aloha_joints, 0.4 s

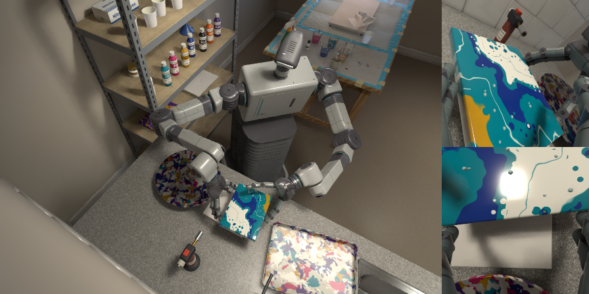R joints 91 80 -58 114 103 -86 78, 578 -392 1024, 25 32 -91, 74 -67 -4, 126, tips 0 -74 146, 12 74 147, -12 74 147. L joints 81 4 -62 70 -84 36 -92, 634 -275 1070, 21 -94 -25, -77 -32 56, 126, tips 0 75 145, 12 -74 147, -12 -73 147. Torso joints 173. Camera 1010 -521 2035, -57 14 -81, 24 97 0
[1.409, 0.078, -1.084, 1.227, -1.464, 0.630, -1.597, 1.00, 0.000, 0.075, 0.145, 0.012, -0.074, 0.147, -0.012, -0.073, 0.147, 1.582, 1.397, -1.018, 1.996, 1.805, -1.500, 1.370, 1.00, 0.000, -0.074, 0.146, 0.012, 0.074, 0.147, -0.012, 0.074, 0.147, 0.173]

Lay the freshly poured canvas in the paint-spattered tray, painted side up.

[1.392, 0.140, -1.019, 1.147, -1.407, 0.657, -1.702, 1.00, 0.000, 0.075, 0.145, 0.012, -0.074, 0.147, -0.012, -0.067, 0.149, 1.631, 1.125, -1.087, 1.825, 1.684, -1.507, 1.410, 1.00, 0.000, -0.074, 0.147, 0.012, 0.073, 0.147, -0.012, 0.074, 0.147, 0.173]
